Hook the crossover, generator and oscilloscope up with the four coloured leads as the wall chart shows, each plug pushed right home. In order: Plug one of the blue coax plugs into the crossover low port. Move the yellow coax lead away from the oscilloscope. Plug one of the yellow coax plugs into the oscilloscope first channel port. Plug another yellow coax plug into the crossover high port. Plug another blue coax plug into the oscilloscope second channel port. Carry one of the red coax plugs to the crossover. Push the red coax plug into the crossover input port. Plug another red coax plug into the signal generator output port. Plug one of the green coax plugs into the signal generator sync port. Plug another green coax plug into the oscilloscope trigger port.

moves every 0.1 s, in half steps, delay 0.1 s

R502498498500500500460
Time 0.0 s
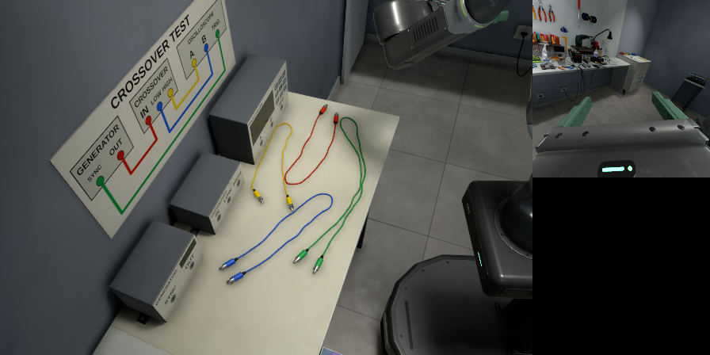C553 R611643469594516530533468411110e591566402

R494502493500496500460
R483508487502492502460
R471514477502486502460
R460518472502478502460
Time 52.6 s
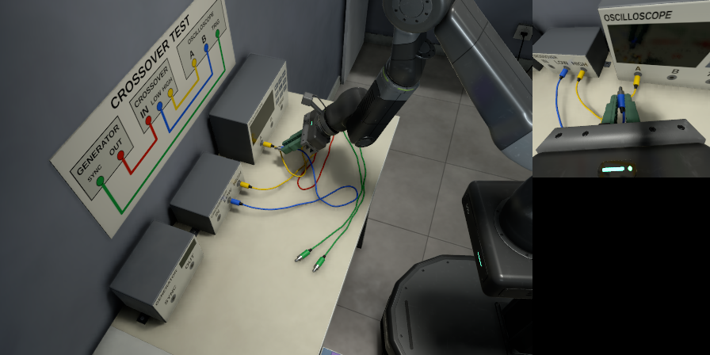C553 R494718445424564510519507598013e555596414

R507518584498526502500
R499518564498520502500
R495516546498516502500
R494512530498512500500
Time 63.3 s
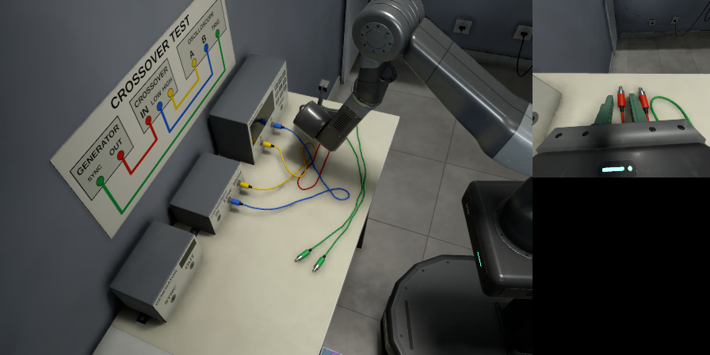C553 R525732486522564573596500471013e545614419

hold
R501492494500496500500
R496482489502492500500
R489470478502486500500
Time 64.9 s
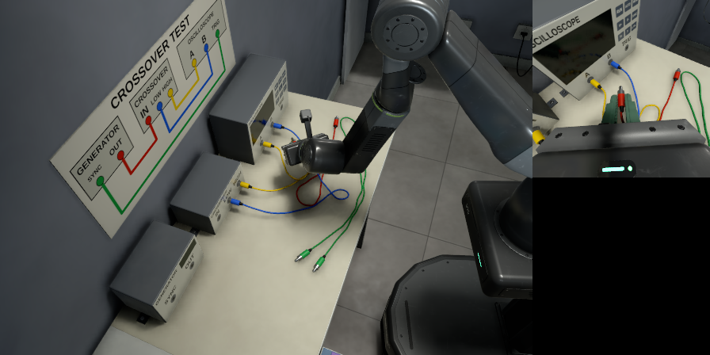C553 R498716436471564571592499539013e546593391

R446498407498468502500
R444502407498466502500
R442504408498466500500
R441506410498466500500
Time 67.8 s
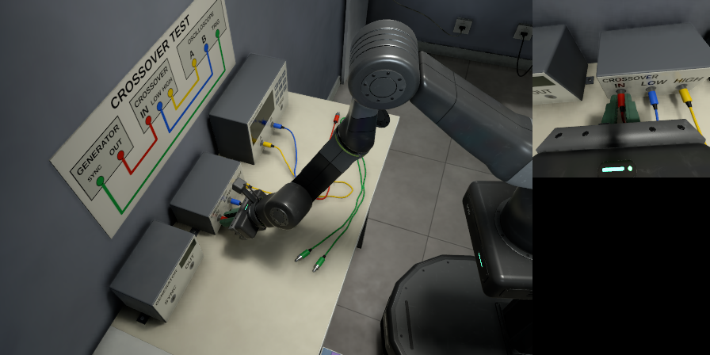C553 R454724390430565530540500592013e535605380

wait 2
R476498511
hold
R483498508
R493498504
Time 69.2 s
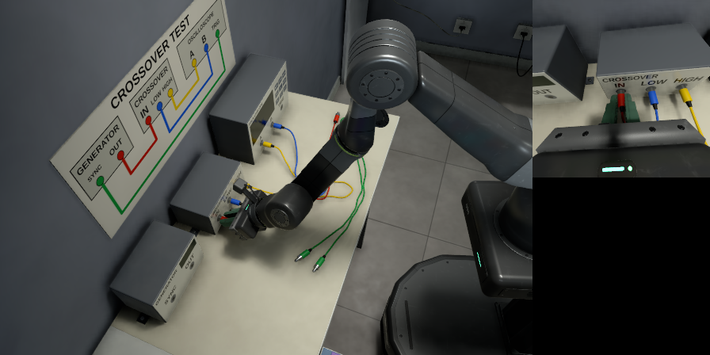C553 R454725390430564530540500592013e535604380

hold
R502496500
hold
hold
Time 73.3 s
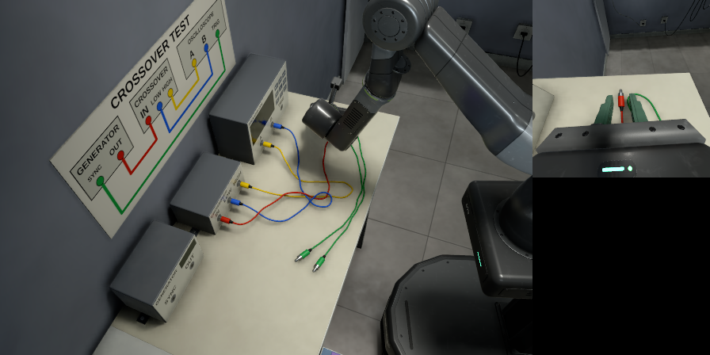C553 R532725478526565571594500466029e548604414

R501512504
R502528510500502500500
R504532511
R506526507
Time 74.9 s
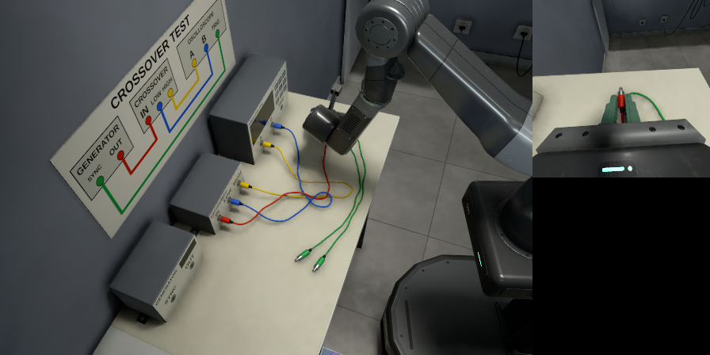C553 R533732480527564572593500464013e546611417

R498504498498498500500
R498500498
R494488493500496502500
R491474486500492502500
R484456471502486500500
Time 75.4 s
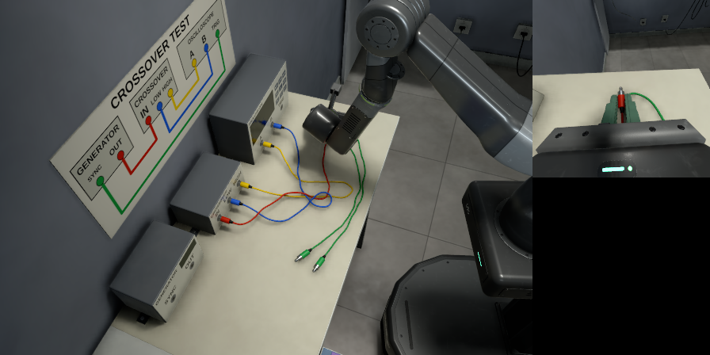C553 R532730479525565572594500467013e546608416

R477446456502482500500
R464444436502476500500
R455448419500472498500
R449456410500470498500
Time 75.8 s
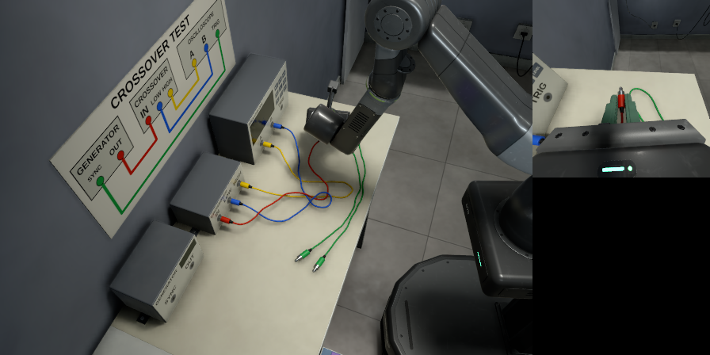C553 R526719468514564576598500482013e548597405

R447464409500468498500
R446474407498468498500
R446480405498470498500
R444486403498472500500
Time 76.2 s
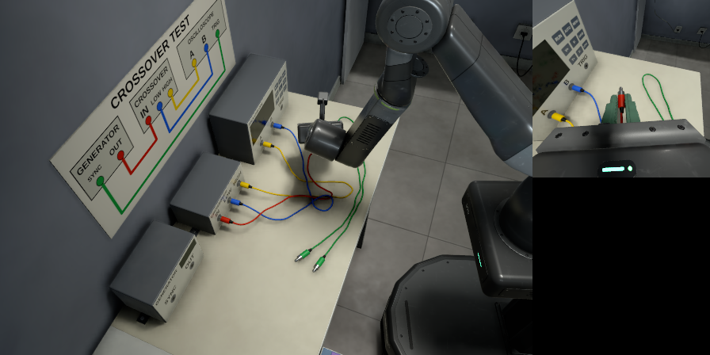C553 R514713449497564576600498505013e548591391

R444488403498470500500
R444492403498470500500
R444496403498472502500
R441498402498472502500
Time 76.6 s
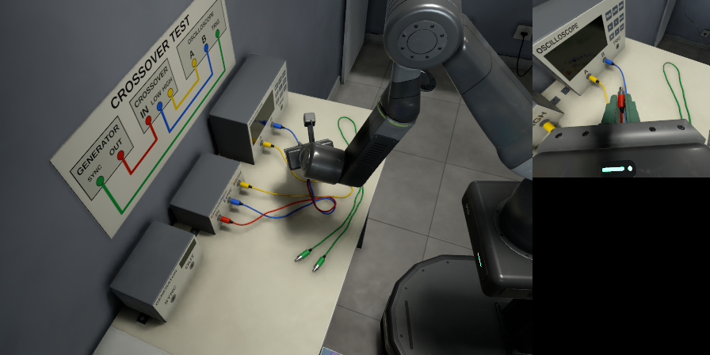C553 R501711427481565574596498527013e546589378

R441500402498470502500
R440502404498470502500
R440506406498472500500
R440508406498472500500
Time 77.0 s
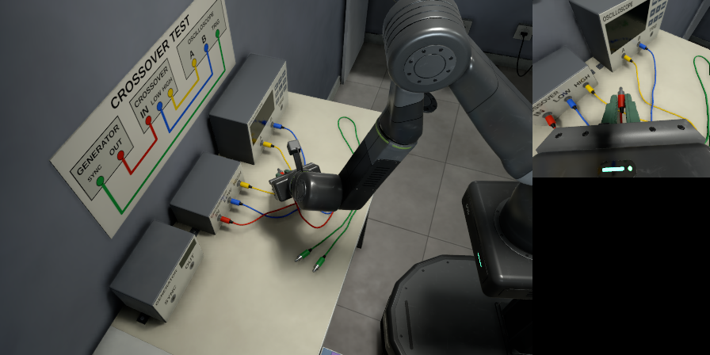C553 R488711406465565567588500547013e544590367

R438508405498470502500
R438510406498470502500
R436512407498470502500
R435516409498470502500
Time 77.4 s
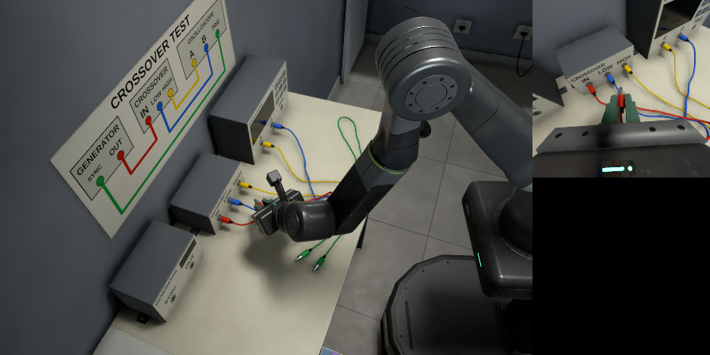C553 R474714386451565557576501565013e541594358

R433518410498468502500
R431520412500466502500
R430522418500466502500
R435522432500470500500
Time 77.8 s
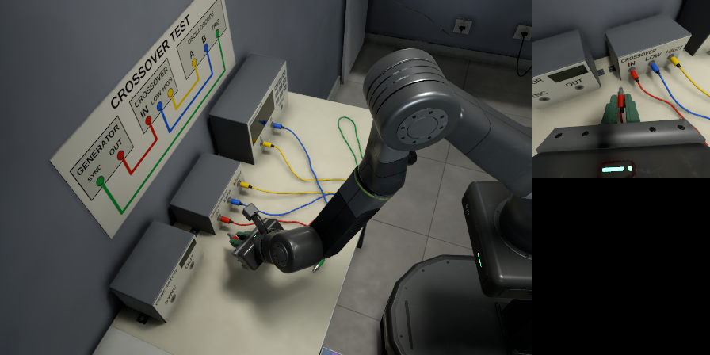C553 R459718366438565544559501581013e536601352

R443522448500474500500
R455518468500478500500
R468514482502484500500
R480508494500490500500
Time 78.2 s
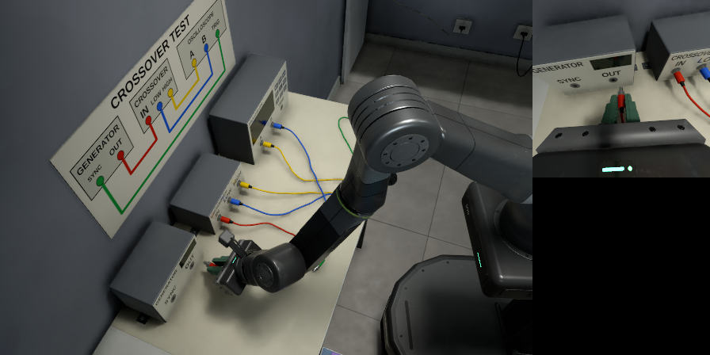C553 R447723356431565533543500590013e532608351

R489502498500494500500
R498500500
hold
hold
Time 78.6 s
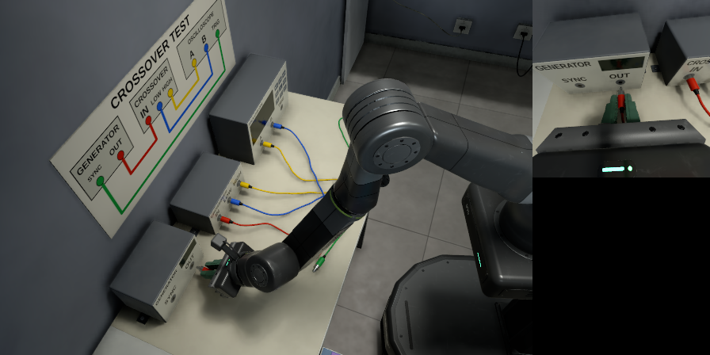C553 R445724355430565530540500592013e532608352

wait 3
R501498504
hold
R502500502
hold
hold
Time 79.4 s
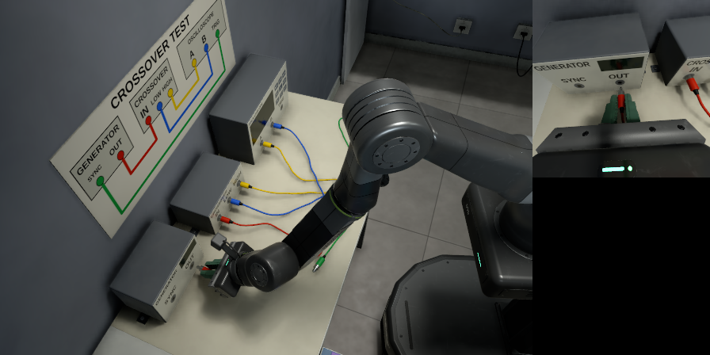C553 R445724356430565530540500592013e532609352

R496498503
R491498504
R487498507
R487498507
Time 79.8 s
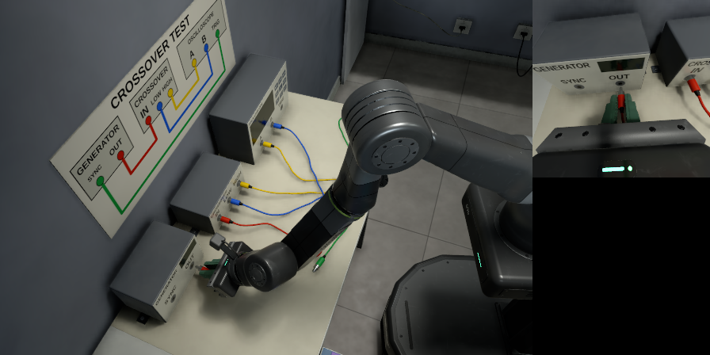C553 R443724356430565530540500592013e531609352

R485498507
R485498507
R484496509500500502500
R480496510
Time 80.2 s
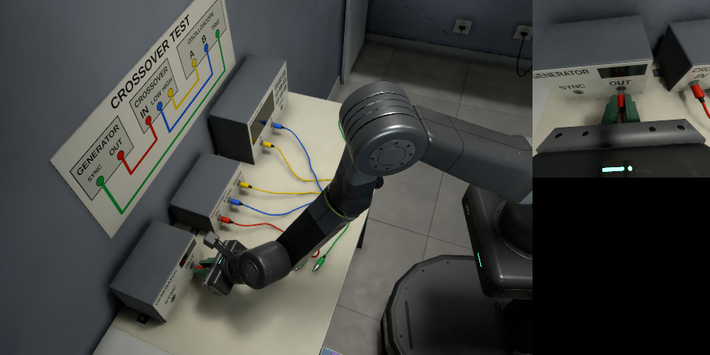C553 R441724357431565530540500592013e530611353

R478496511
R480498510
R480496510
hold
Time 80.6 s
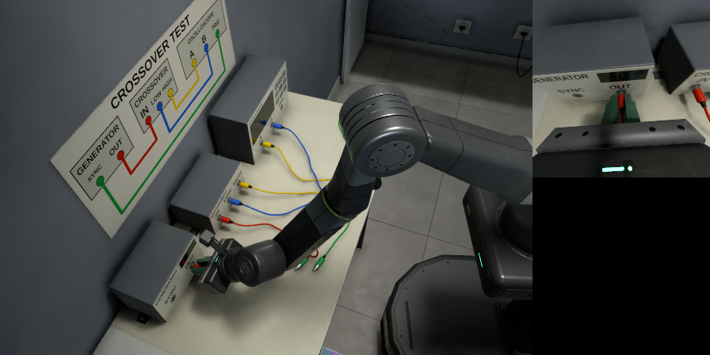C553 R439724358431566530540500592013e530611353

hold
R478498511
hold
R485498507
R493498504
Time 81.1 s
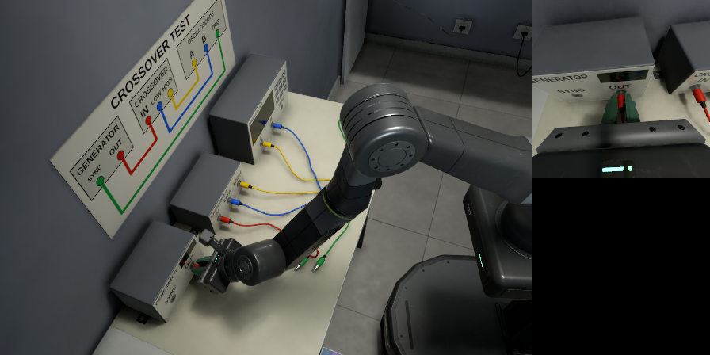C553 R439724358431566530540500592013e530611353

R498498502
R502498502
hold
R502496502
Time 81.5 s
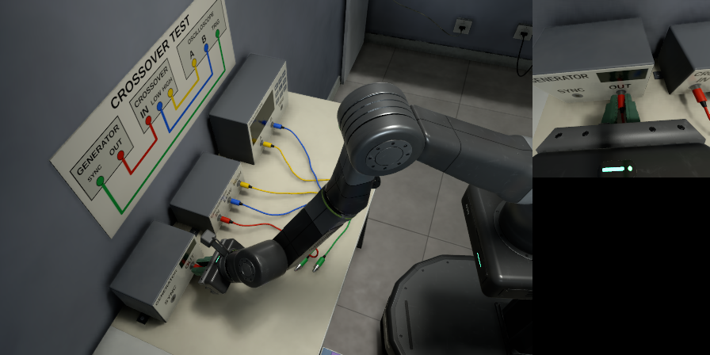C553 R440724358430565530540500592013e530611353

hold
hold
R502496502500500500516
hold
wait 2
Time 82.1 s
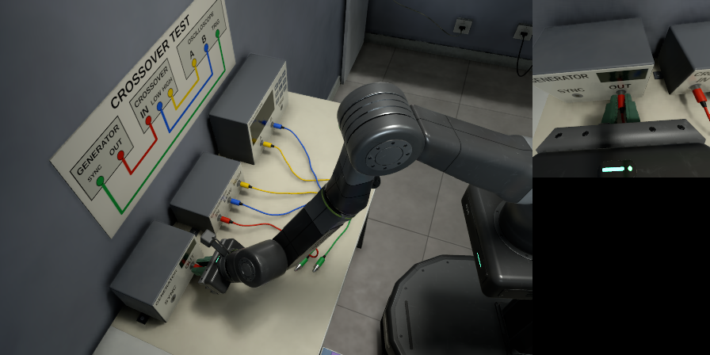C553 R440724358430565530540500592016e530611353

hold
hold
R504496499500498500500
R510490498499494496500
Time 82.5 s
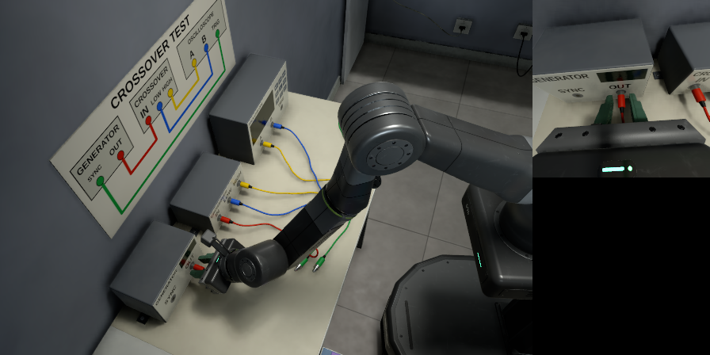C553 R440724357430565530539500592029e531610354

R516482497498490490500
R524478495499486486500
R534476495499480484500
R542474498498476482500
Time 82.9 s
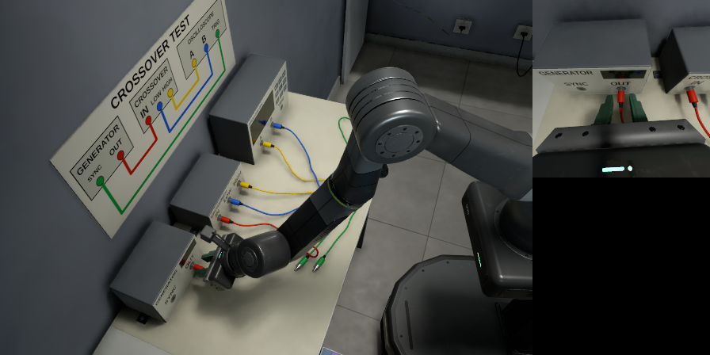C553 R445720356434572522529497596029e534603356

R551476500498474480500
R557482501498472478500
R560488502496470480500
R562490504496470482500
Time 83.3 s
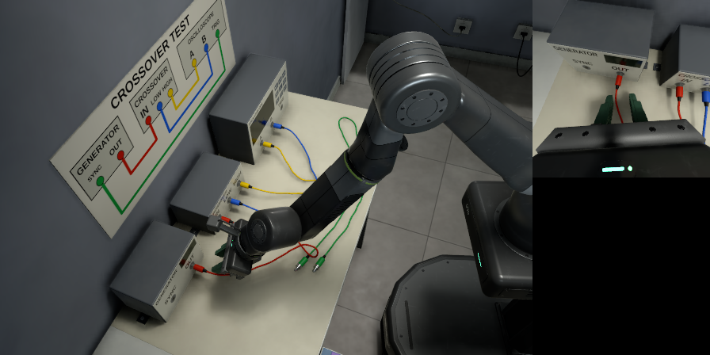C553 R457715356443582506505497600029e541594361

R565494507497470484500
R567496507497468484500e524472520
R569500508497468486500e522476516
R573502506498468488500e520480520
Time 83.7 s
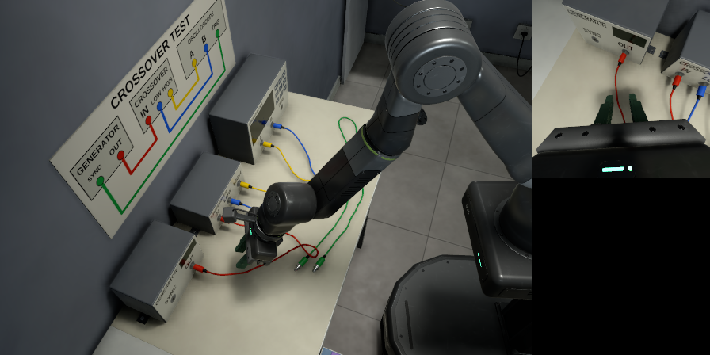C553 R469714358451587493484499599029e547587365

R573506510498466490500
R576508511498466492500
R575510509499466494500
R575512509501466494500
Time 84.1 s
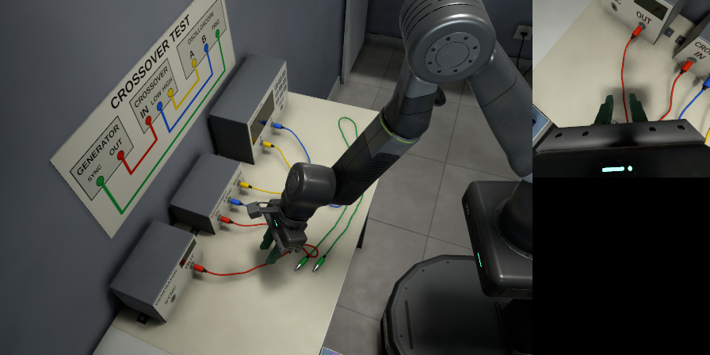C553 R485716360460590481460502592029e551583370

R573514510501466496500
R571516510501464496500
R569520510504464497500
R565522509504466497500
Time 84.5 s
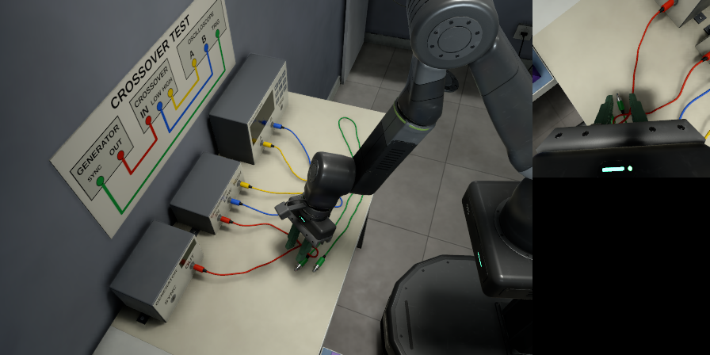C553 R500719362469591473438502578029e552582375

R558522506504468499500
R546520505504472499500
R533518503504478499500
R523514501502484500500
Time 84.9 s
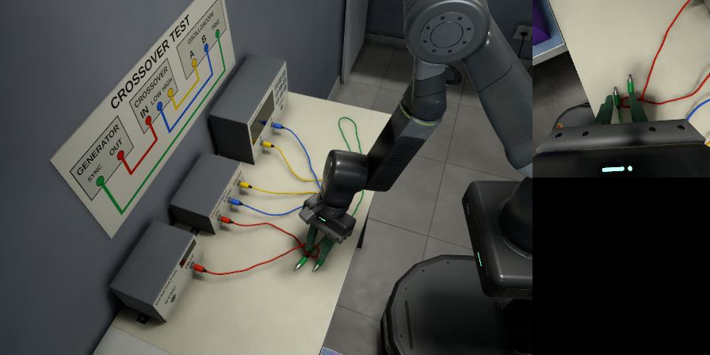C553 R510724363475592469423500564029e551584379

R516508501500490500500
R510504500500494500500
hold
hold
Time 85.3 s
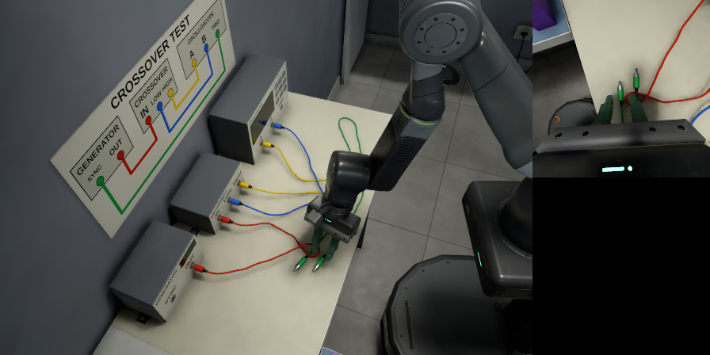C553 R512725363477592468419500559029e551584379

R502500500
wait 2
R502498500
R500498500498498502500
R487500498489494508500
R473502495478490515500
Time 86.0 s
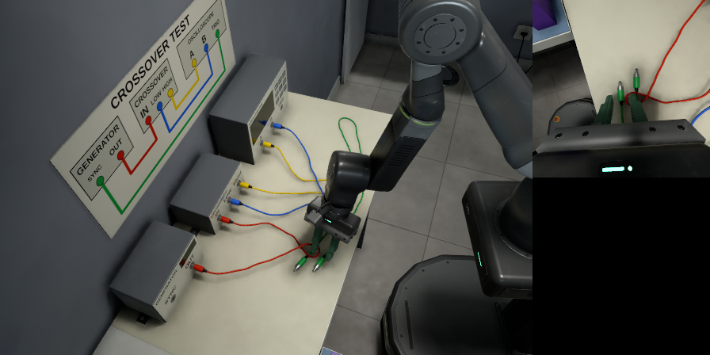C553 R512725363476591467419500558029e550586380

R465502497473488518500
R465504497473488518500
R465508497473488518500
R469512496475490517500
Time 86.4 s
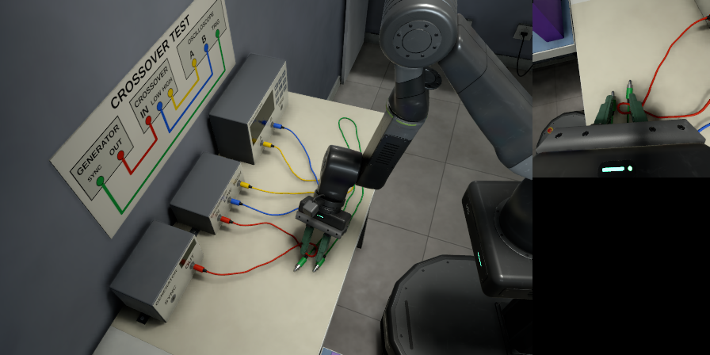C553 R504727362469580448414500551029e544594388

R480520494484494511500
R493526493
R499520494
R502512498
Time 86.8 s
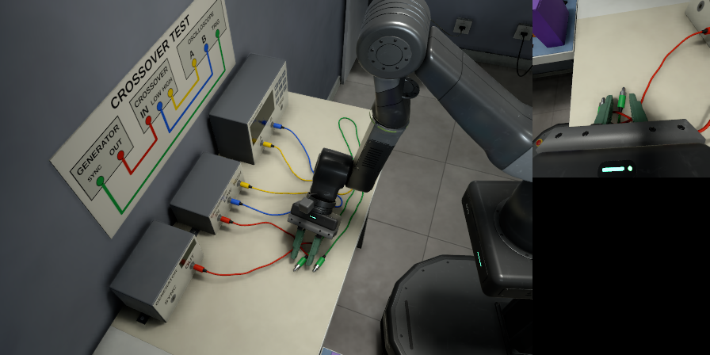C553 R500732361467572439412499548029e539601391

hold
hold
hold
hold
hold
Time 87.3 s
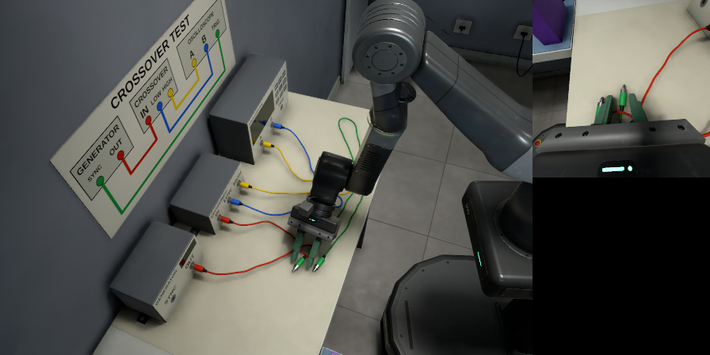C553 R500732361466572439412499548029e539602391

R502500498
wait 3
R502498500500500500490
R502498498500500500490
R500498498500500500490
hold
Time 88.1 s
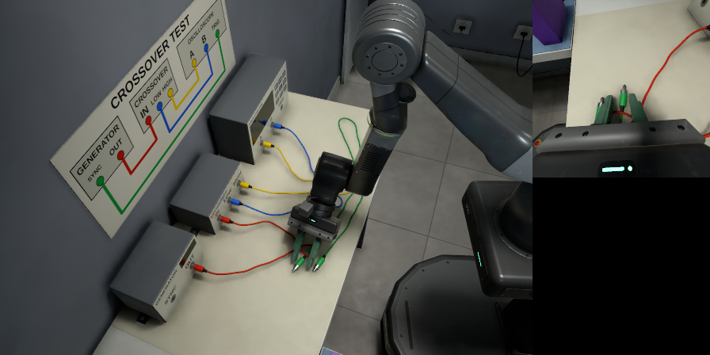C553 R500732361467572439412499548020e539602391

R502498500500500500481
hold
hold
hold
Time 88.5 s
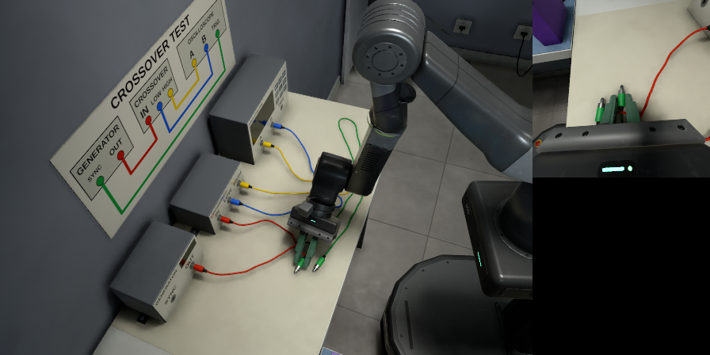C553 R500732361467572439412500548013e539602391

R500494500500502500500
R497486496500508498500
R491476494501514496500
R483466489503520495500
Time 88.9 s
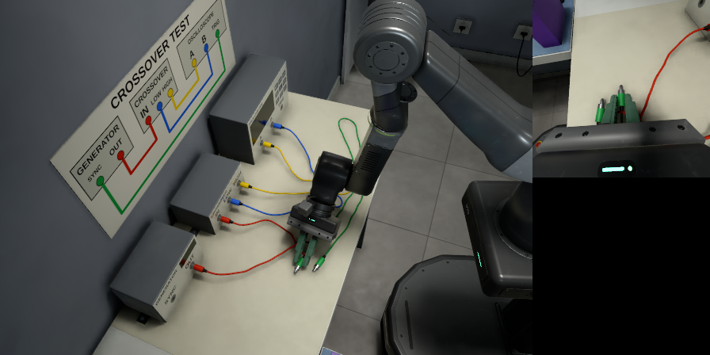C553 R499730361465572440414501551013e540599388

R474460485503526493500
R465458477502532491500
R457462470502534491500
R450468467502536491500
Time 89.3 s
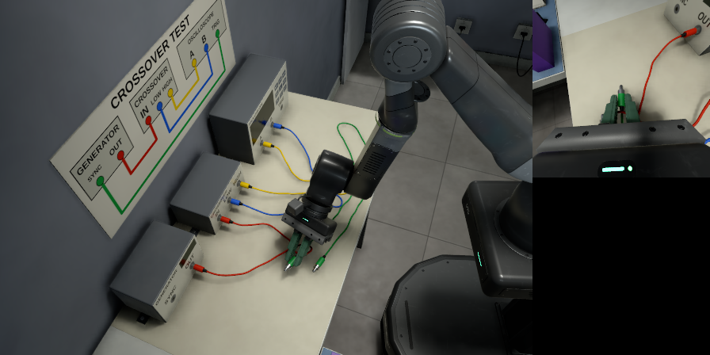C553 R491721356457576451429505570013e544591377

R446474466502536489500
R444480466504536489500
R444486466504536491500
R444488466505536493500
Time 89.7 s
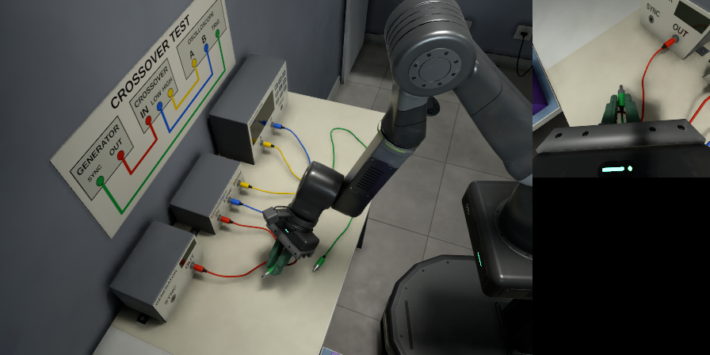C553 R481718350453580464448508585013e546588364

R442492467505536493500
R443496469505536493500
R443500471507536496500
R443502473508536498500
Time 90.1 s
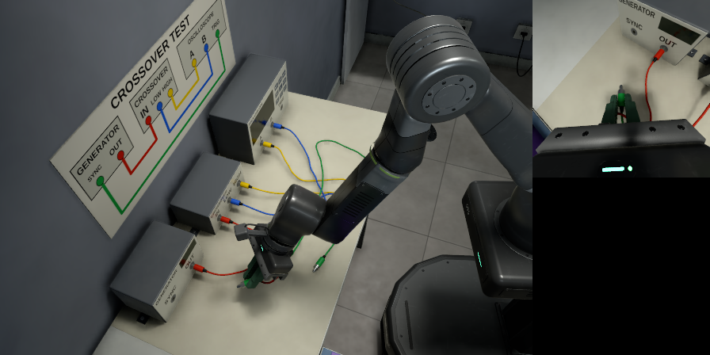C553 R468717343449584480473507596013e544591353

R444504475506536501500
R445504479507536503500e481534469
R445506481506534507500
R446508484506534511500
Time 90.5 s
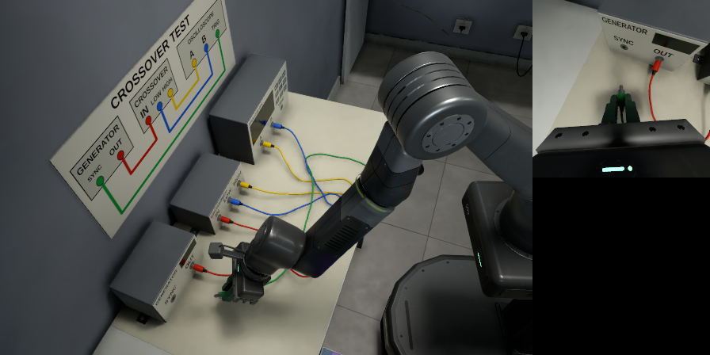C553 R456718337446584499500501600013e540597345

R446512486505534513500
R449514490505534515500
R456514495505530515500
R463512499503526516500
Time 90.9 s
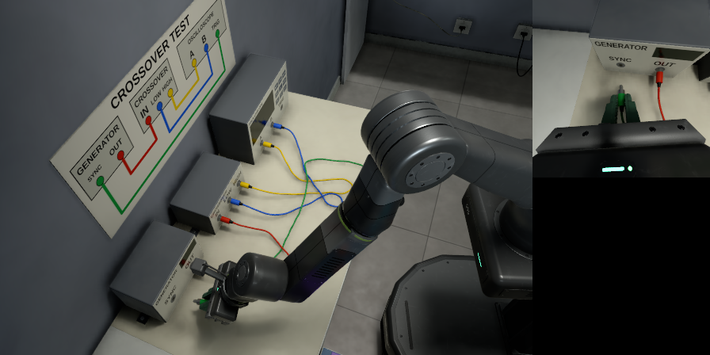C553 R444722334440578517525499597013e535607338

R472510502503520514500
R480508504502514510500
R489504504501510506500
R495502503499506504500
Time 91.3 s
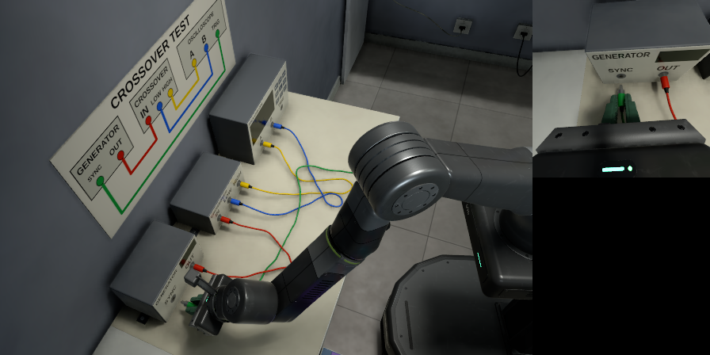C553 R438724335436573527538499593013e533614335

R498500502
hold
hold
hold
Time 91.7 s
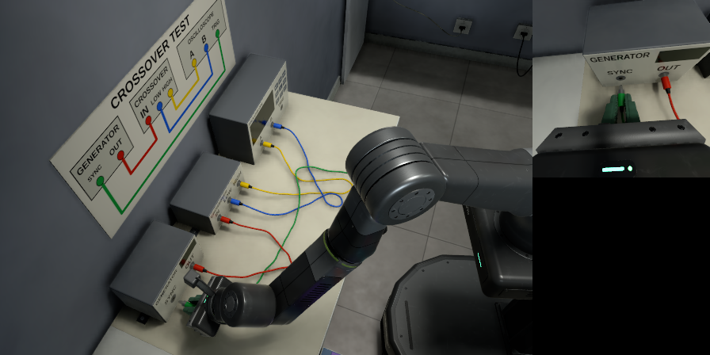C553 R437725335436572527539500592013e532614335

hold
hold
R503498504
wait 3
R493498506
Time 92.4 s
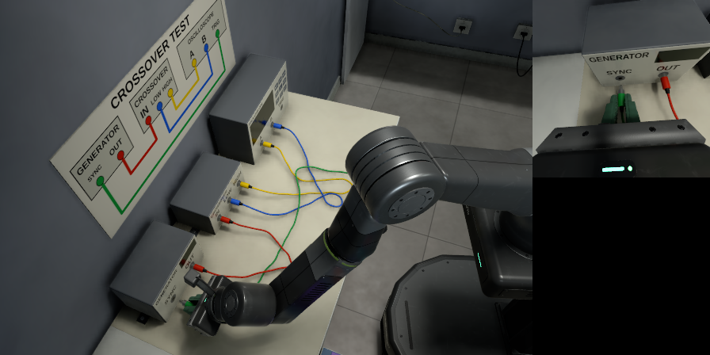C553 R438725335436572527539500592013e532614336

R486498509
R484498511
R486498509
R487498507
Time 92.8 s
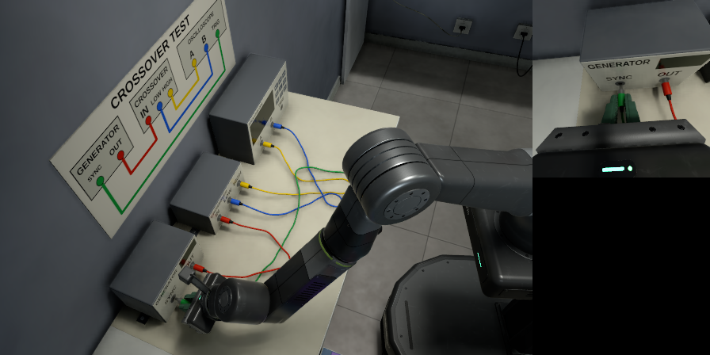C553 R434725337436572527539500592013e531616337

R487496507
R491496506
R495498505
hold
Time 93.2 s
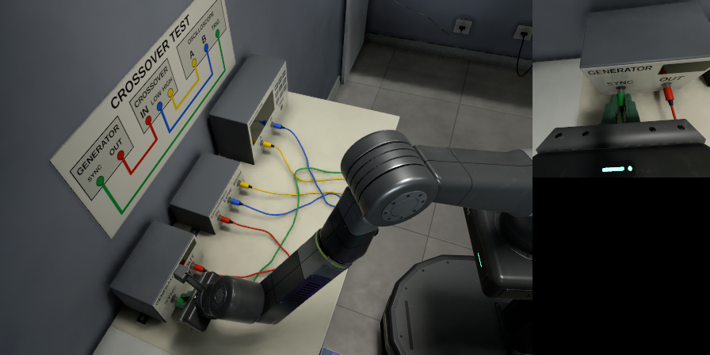C553 R433725337436572527539500592013e531617337

hold
R489498508
R482498512
R480498512500502502500
R482498510
